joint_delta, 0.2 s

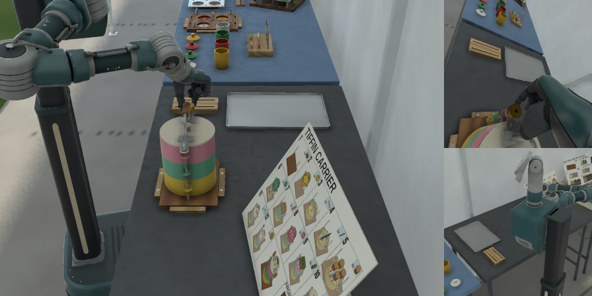R joints 99 119 -108 134 102 -55 -38, 287 -325 200, -1 0 -100, 69 72 -1, 16, tips 15 25 124, 15 68 125, 6 44 73, -9 40 65, -21 40 59. Torso joints 773. Base. Camera 125 -1462 867, 17 80 -58, 97 -22 -1

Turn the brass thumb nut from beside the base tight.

R500500500500500500500502t491499500i509501500m500500499r500500499l500500500 B500500500
